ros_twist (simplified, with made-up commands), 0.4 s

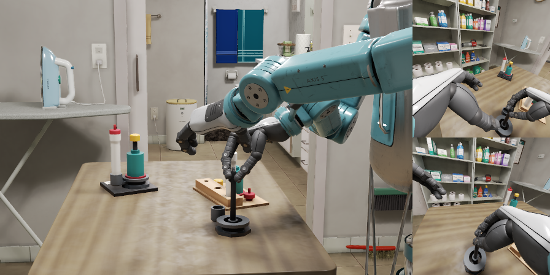R 440 110 832, 33 47 -82, 86 -50 6, 3, tips 15 38 124, 21 56 125, 4 56 125. L 466 208 911, -12 -70 -71, -99 16 1, 83, tips 15 2 124, 21 -96 126, 4 -96 126. Base. Camera 417 1245 1136, 7 -98 -20, -100 -7 0

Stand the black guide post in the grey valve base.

right_twist: {linear: {x: 0.000, y: 0.003, z: -0.007}, angular: {x: 0.00, y: 0.00, z: 0.00}}
right_gripper: {position: 0.000}
right_thumb: {thumb_x: -0.003, thumb_y: -0.010, thumb_z: 0.004}
right_index: {index_x: 0.001, index_y: 0.004, index_z: 0.003}
right_middle: {middle_x: 0.000, middle_y: 0.000, middle_z: 0.000}
left_twist: {linear: {x: 0.000, y: 0.000, z: 0.000}, angular: {x: 0.00, y: 0.00, z: 0.00}}
left_gripper: {position: 0.084}
left_thumb: {thumb_x: 0.000, thumb_y: 0.000, thumb_z: 0.000}
left_index: {index_x: 0.000, index_y: 0.000, index_z: 0.000}
left_middle: {middle_x: 0.000, middle_y: 0.000, middle_z: 0.000}
cmd_vel: {linear: {x: 0.000, y: 0.000}, angular: {z: 0.000}}
